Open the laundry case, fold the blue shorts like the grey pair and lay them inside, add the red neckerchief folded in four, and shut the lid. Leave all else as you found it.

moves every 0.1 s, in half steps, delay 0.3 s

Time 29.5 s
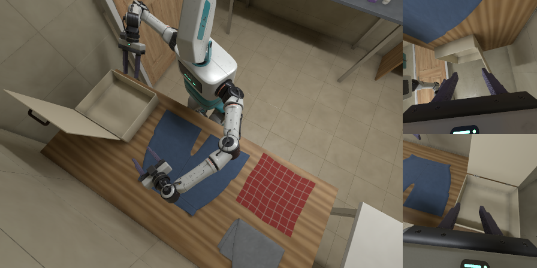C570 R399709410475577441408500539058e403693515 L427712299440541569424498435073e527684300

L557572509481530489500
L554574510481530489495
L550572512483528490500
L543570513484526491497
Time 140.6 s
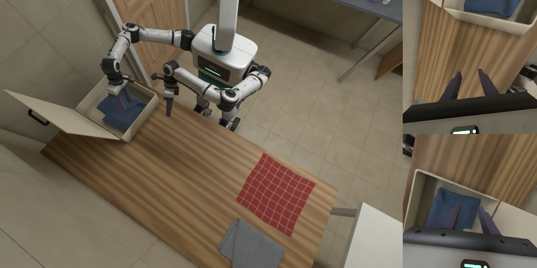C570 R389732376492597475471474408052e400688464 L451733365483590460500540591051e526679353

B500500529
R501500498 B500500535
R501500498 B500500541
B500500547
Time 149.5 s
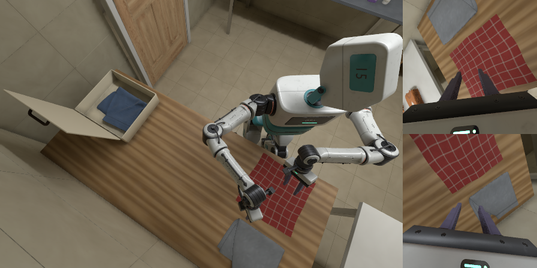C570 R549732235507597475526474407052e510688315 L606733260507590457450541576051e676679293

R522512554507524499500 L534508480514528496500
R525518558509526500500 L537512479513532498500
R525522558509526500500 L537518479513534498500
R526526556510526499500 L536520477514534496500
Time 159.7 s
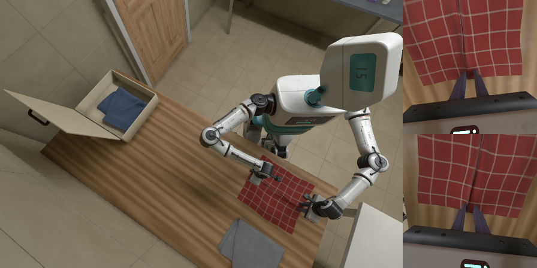C570 R572779280500600499445500417022e507700316 L637779237500600500555500583022e693710287

hold
hold
hold
R498508499500500500492 L500508500501500498492
hold
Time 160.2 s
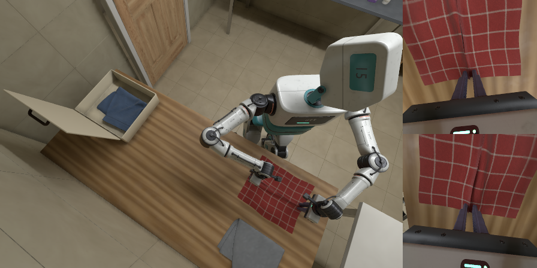C570 R572779280500600500445500417015e507700315 L636779237500600500555500583015e693710287

R497508501500500500503 L500508500500500500503
hold
R497508501500500500495 L501508498502500501495
hold
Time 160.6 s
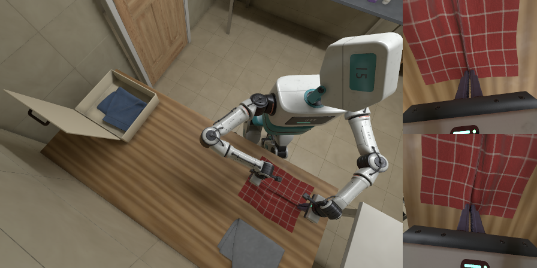C570 R572779280500600500445500417006e507700315 L636779237500600500555500583005e693709287

hold
hold
hold
hold
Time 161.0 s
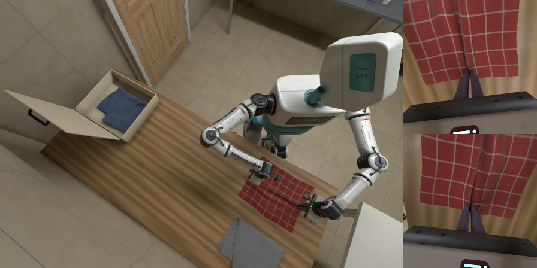C570 R572779280501600499445500416002e507700316 L636779237500600500555500583008e693710287

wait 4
R500502500502496501500 L502502501
R500494500502494501500 L499494502
R498482499 L500480500
R498468499 L500466500
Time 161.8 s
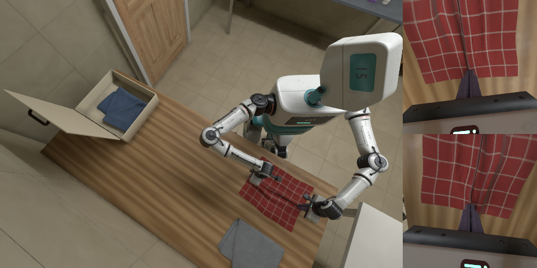C570 R572779280501600499445500416002e507700315 L636779237500600500555500583002e693710287

R500456500 L500456500
R498448499 L499450497
R498446499499498502500 L499444497
R497442496e503472504 L499442497498500499500
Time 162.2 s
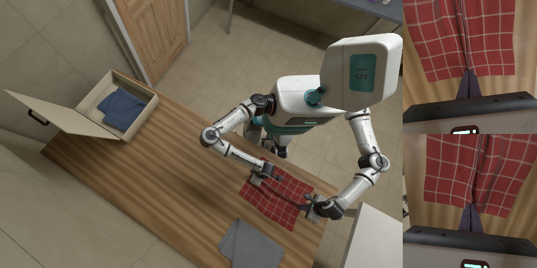C570 R572776280500600500447500415002e507698316 L636775238500600500555500583002e693708287

R498440495496500503500 L498440495495500502500
R497438494495500504500 L498438495494500503500
R496438491493500505500 L498438492493500505500
R495440488490500506500 L497440489492500507500
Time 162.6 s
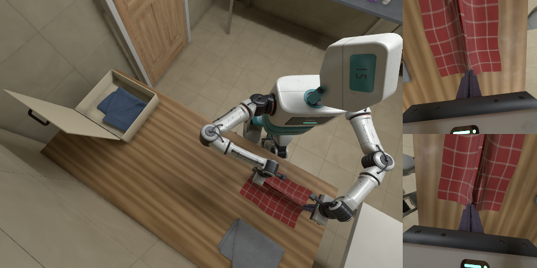C570 R572764279500600499448499415002e507694317 L636764237500600500555500583002e692702287

R493446487489500508500 L495446488489498508500
R493452484489498508500 L496452486487498507500
R491460479488500509500 L493458480487500507500
R491464472486500508500e509476500 L488462473486500508500
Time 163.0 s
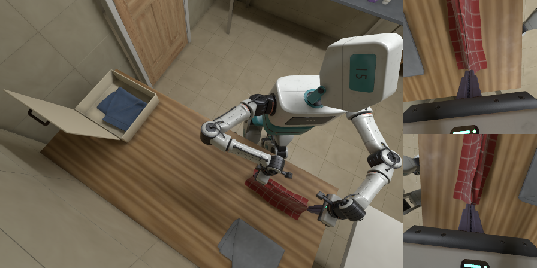C570 R571750278497600493448492415002e507689318 L635750235496600494555507583002e694695288

R485466462482500511500 L486466460482500511500
R481468452480500512500 L484470452481500513500
R480472445480500512500 L480474445480500512500
R478478442479500513500 L478478442479500513500
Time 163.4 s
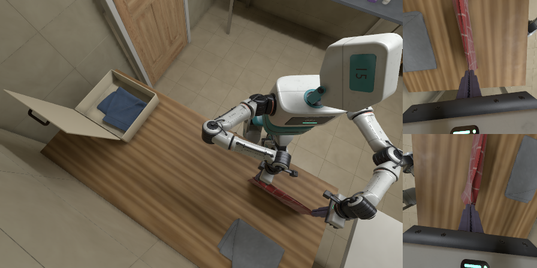C570 R569740272490598482450480416002e510683318 L633739230489598483553520582002e696691289

R477486443479500513500 L477484443479500513500
R478492446480500512500 L478492446480500512500
R477498448481500510500 L478500446481500510500
R477502448481500510500 L477502448482500511500
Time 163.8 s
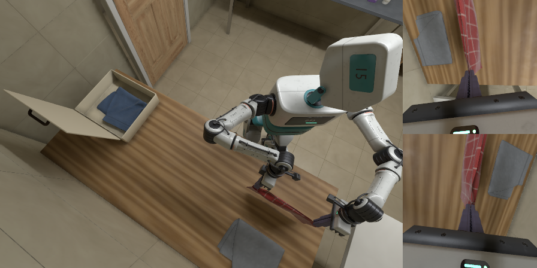C570 R565734262482594470452465420002e511681316 L629734220481594471551535579002e695690289

R477504451483500509500e501500498 L478504449482500511500
R478506453485500510500 L479506451483500509500
R481506457486500508500 L481508457486500508500
R485510466488500505500 L483508465489500508500
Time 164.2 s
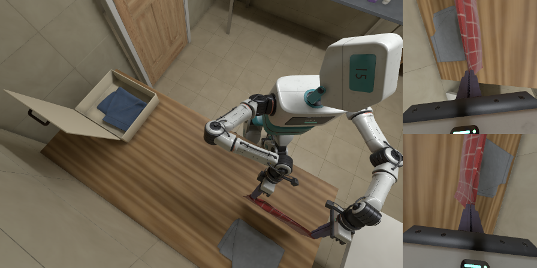C570 R559734250474587457455450426002e511682315 L624734208473587459548549573002e693693288

R488508477491500504500 L489508475493500505500
R491504483 L493506484494500503500
L496502491
R499502497499500502500
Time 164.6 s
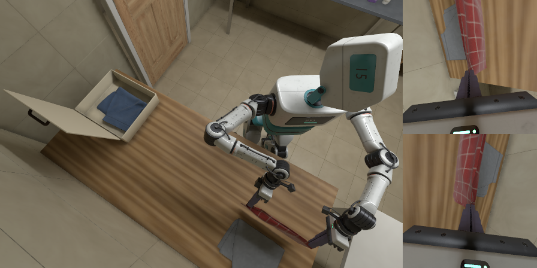C570 R555735241469581449458441431002e512683315 L619735199468581451544559568002e690696287

hold
hold
hold
hold
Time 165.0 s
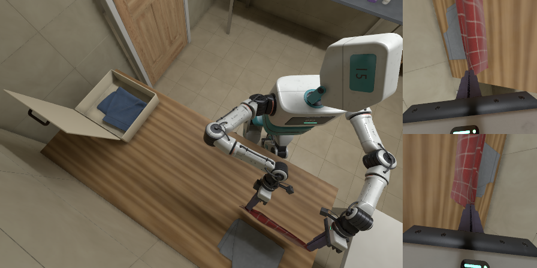C570 R554736239468579447459438433002e512684314 L618736197466579449543562566002e690697287

hold
hold
hold
hold
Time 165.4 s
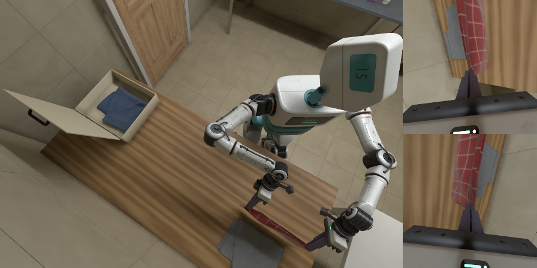C570 R554736239468579447459438433002e512684314 L618736197466579449543562566002e690697287

hold
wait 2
R500506500 L500506500
R501514503497500501500 L501516503497500501500
R503524504495500502500 L503526504495500504500
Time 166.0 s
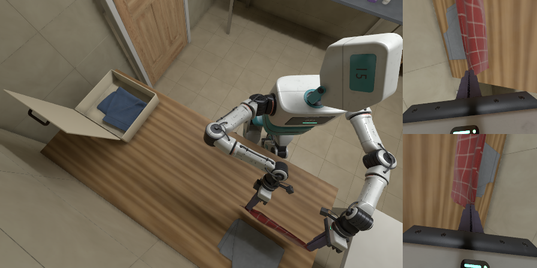C570 R554736239468579447459438433002e512684314 L618736197466579449543562566002e690697287

R505530507494500503500 L505530507495500504500
R509534517495500504500 L510532515495500504500
R516534525495500504500 L516534525494500503500
R519532531496500503500 L520534530
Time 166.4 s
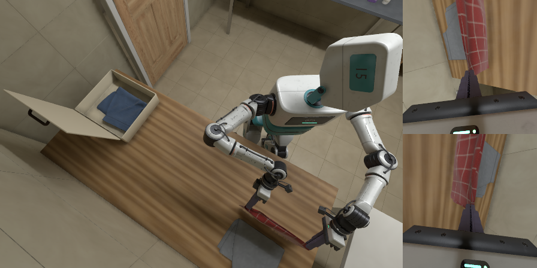C570 R554740239467577445460436434002e511685314 L619740198465577447542564565002e693699287

R520532534496500503500 L521532532496500503500
R519532531496500503500e512504486 L520532534496500503500
R519532531496500503500e512500486 L521532532496500503500
R519534531 L519534531
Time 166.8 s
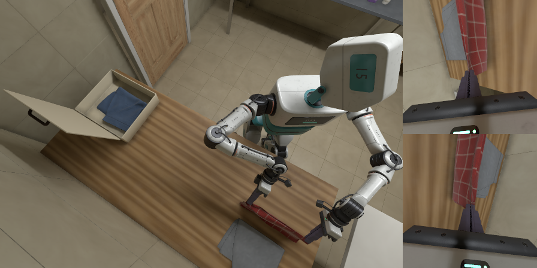C570 R558747245466574443462433436002e512688312 L622747203463574444541567562002e703704288

R519534531497500501500 L519534531498500503500
R519534531496502503500 L519532531496500503500
R519534531496500503500 L519534531496500503500
R517534530496500503500 L518534529496500503500
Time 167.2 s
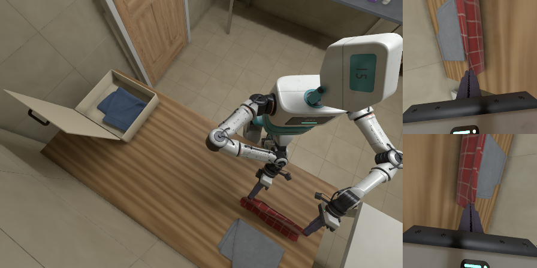C570 R562754252465572441463431438002e514689309 L626754210462572442539569560002e713708291

R517534530496500503500 L518534529496500503500
R520534530496500503500 L518534529496500503500
R518534529496500503500 L520536530496500503500
R517534530496500503500 L518536529496500503500
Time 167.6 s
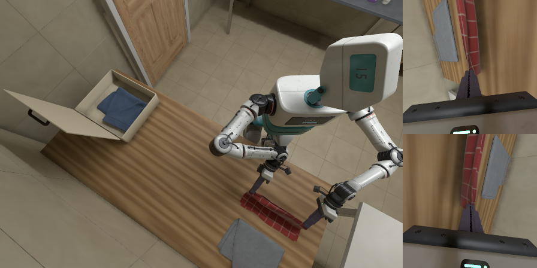C570 R566762258463569438464428441002e519692304 L631761217461569440538572558002e722712294

R518534529496500503500 L517532528495500502500
R516532525496500503500 L516530525496500503500
R513526521496500503500 L515528522496500503500
R509520517e531512485 L512520516
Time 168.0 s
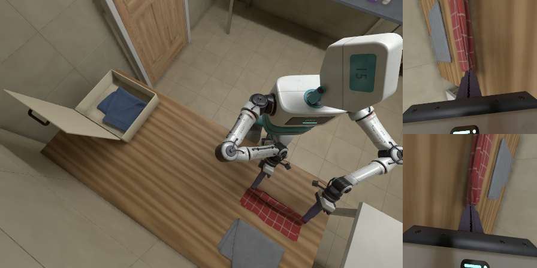C570 R571769265462567436466426443002e525698298 L635769223459567438536574556002e729718298

R506514510499502502500e520508488 L506512510
R502506505 L503506504500500500500
R501502503500500500500 L501504503
hold
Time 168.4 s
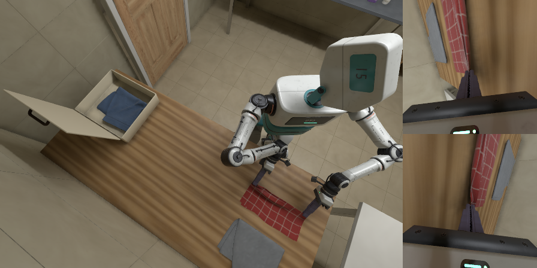C570 R573774269461565434467424445002e532703293 L638774227458565436535576554002e733722302

hold
hold
R503500504e511496497 L503500504497500501500
R506502510497500501500e521496491 L507500508
R510502515e529498489 L510502515
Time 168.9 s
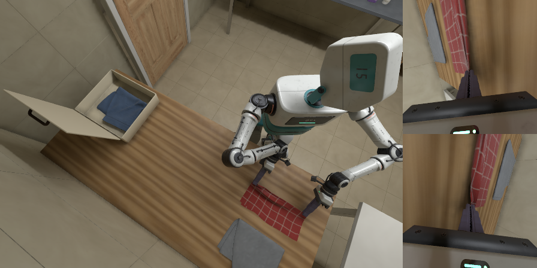C570 R574775269461564435467424445002e534704293 L638775228458565436535576554002e734723303

R509502517496500503500e531494485 L512502516499500502500
R509502517e535496487 L511504518496500503500
R511502518e535498490 L511504518
R509504517499502502500e532496488 L510502515
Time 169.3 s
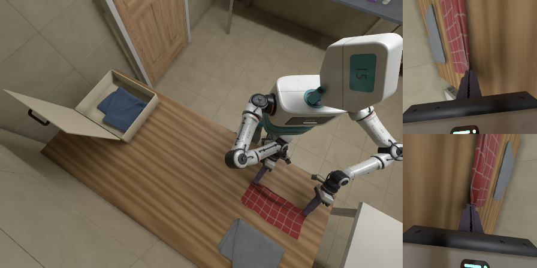C570 R575775272460563433467423446002e537703291 L640775230458564435535577553002e735724304

R507502513e530496492 L508502511499500502500
hold
L502500501
hold
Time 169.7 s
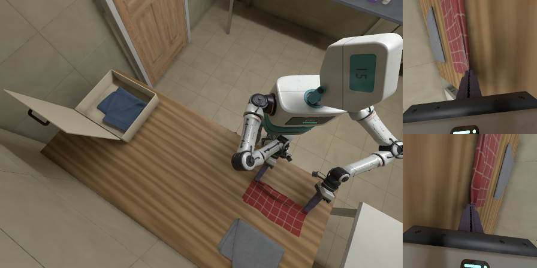C570 R577776275459562433468421447002e544702288 L642776233457562434534578552002e739725307

R500500500
hold
R500500500500500500511 L500500500500500500510
Re507490499
R500498500500500500518 L500498500500500500518
R500496500e512482500 L502496501
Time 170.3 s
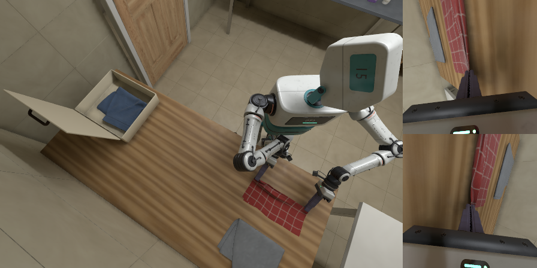C570 R578776276459562433468421447002e546701288 L642776234457562434533579552002e740725308

R501496503500500500505e513478498 L501496503500500500521
R503496504501500498500e507478499 L501496503501500498500
R503498504504500497500e503478502 L503498504505500496500
R505500507507500495500e500474504 L503498506507500495500
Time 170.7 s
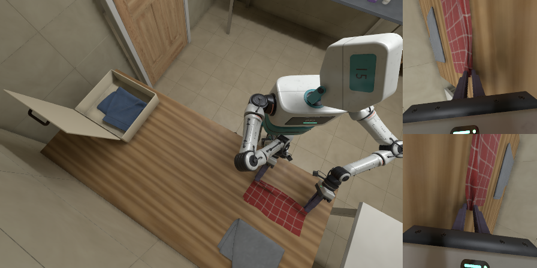C570 R578775276459562433468421447020e548699288 L642775234457562434533579552021e740725308

R508498514513500493500e489476508 L507498513511500492500
R511498518517500491500e478478511 L512500520517500491500
R513498521520500488500 L513496521520500488500
R514492524524500486500 L515492522524500486500
